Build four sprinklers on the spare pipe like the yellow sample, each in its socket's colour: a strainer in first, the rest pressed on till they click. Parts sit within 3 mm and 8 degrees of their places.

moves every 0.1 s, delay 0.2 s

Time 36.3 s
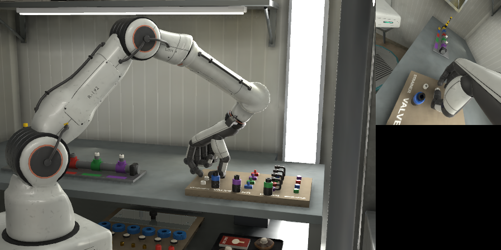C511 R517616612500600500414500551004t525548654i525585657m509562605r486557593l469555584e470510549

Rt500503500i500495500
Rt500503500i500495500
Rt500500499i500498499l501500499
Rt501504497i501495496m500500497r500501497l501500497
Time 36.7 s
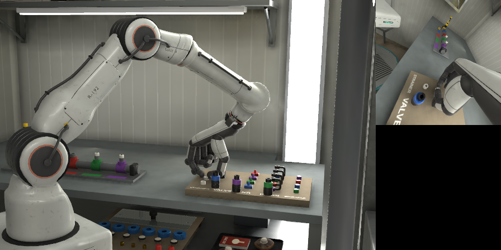C511 R517616612500600500414500551000t524552655i526581657m509562605r486557593l469555585e470510549

Rt502507496i502492495m500499495r500500496l501501496
Rt501509496r500500496l501501496
Rt501510496i502492496m500500495r500500496l501501496
Rm500500495r500500496l501501497
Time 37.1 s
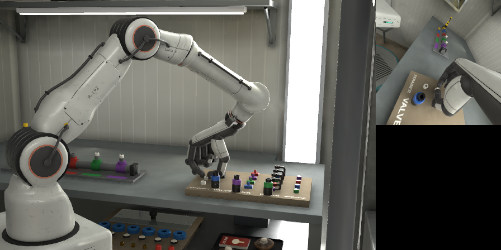C511 R517616612500600500414500551000t525551655i526580657m509562601r486557590l470556581e470510549

Ri501491496m500500496r500501496l500501497
Rm500500496r500501496l500501497
Rm500500496r500501496l500501497
Rm500500496r500501496l500501497
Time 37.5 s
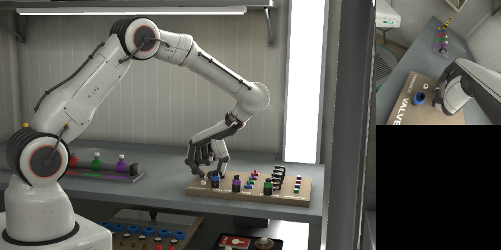C511 R517616612500600500414500551000t524551655i526580657m509562596r486557585l470558577e470510549

R499497499m500501497l500501497
R499493499m500501497r499502498
R500490500
R499488500m500502499r499502499
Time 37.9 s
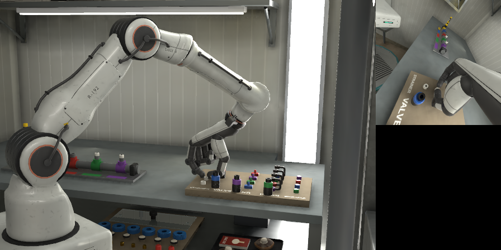C511 R517616612500600500414500551000t524551655i526580657m509562591r486558581l469559573e469509548

R494485501500502500500
R487482503500504500500
R475481508500508500500
R463483512500513500500
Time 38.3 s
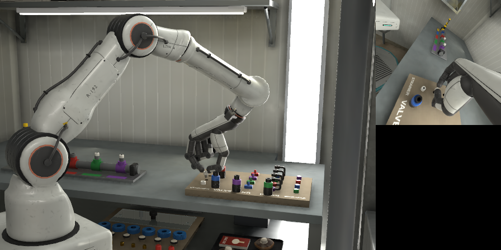C511 R516610613500600500415500553000t524551655i526580657m509564589r486560580l469559572e466506547

R453485515500517500500
R446487517500519500500
R444489517500520500500
R444490517501520500500
